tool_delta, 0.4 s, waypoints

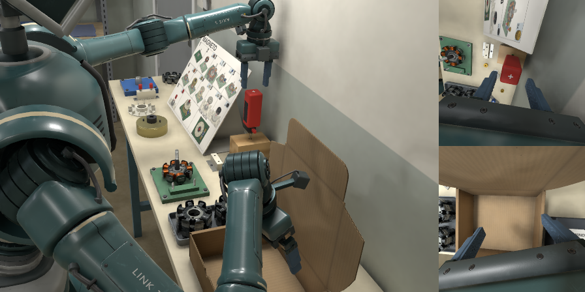R 117 571 638, 31 93 21, 56 0 -83, 110. L 116 468 1208, -1 100 -1, 94 1 33, 56. Base. Camera 720, 1 49 87, 100 -3 0

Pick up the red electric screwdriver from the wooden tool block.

R500500500 L498498571499503501500 B500500500
